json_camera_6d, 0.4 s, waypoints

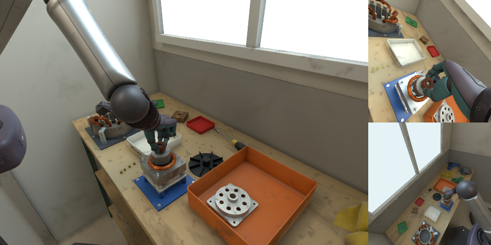R -74 69 625, 7 83 56, 31 -55 78, 26, tips 15 26 124, 23 67 125, 5 67 125, -10 43 56, -22 42 51. Base. Camera 1360, -5 -86 -51
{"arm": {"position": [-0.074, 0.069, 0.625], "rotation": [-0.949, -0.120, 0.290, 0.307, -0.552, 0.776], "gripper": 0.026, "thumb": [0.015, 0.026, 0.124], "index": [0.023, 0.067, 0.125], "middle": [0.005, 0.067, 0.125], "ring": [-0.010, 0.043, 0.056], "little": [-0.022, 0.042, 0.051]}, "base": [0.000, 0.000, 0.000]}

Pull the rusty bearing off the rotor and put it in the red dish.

{"arm": {"position": [-0.073, 0.067, 0.626], "rotation": [-0.950, -0.117, 0.290, 0.312, -0.402, 0.861], "gripper": 0.012, "thumb": [0.018, 0.055, 0.113], "index": [0.021, 0.051, 0.120], "middle": [0.005, 0.052, 0.119], "ring": [-0.011, 0.043, 0.055], "little": [-0.021, 0.042, 0.050]}, "base": [0.000, 0.000, 0.000]}
